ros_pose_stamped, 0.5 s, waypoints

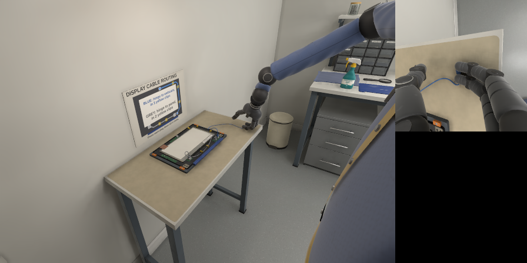R 727 -623 832, 37 -19 -91, -93 -3 -37, 64, tips 0 -91 176, 15 -4 166, -15 -4 167. Base. Camera 164 329 1468, 61 -59 -52, -72 -70 -5
pose: {position: {x: 0.7272, y: -0.6228, z: 0.8317}, orientation: {x: -0.689, y: 0.693, z: -0.202, w: 0.064}}
gripper: {position: 0.0642}
thumb: {thumb_x: 0.0000, thumb_y: -0.0906, thumb_z: 0.1761}
index: {index_x: 0.0152, index_y: -0.0038, index_z: 0.1665}
middle: {middle_x: -0.0152, middle_y: -0.0040, middle_z: 0.1673}
base: {forward: 0.0000, left: 0.0000, turn_left: 0.000}

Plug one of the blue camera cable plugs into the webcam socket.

pose: {position: {x: 0.7116, y: -0.6240, z: 0.8277}, orientation: {x: -0.567, y: 0.797, z: -0.207, w: 0.023}}
gripper: {position: 0.0721}
thumb: {thumb_x: 0.0000, thumb_y: -0.0913, thumb_z: 0.1764}
index: {index_x: 0.0152, index_y: -0.0035, index_z: 0.1674}
middle: {middle_x: -0.0152, middle_y: 0.0105, middle_z: 0.1748}
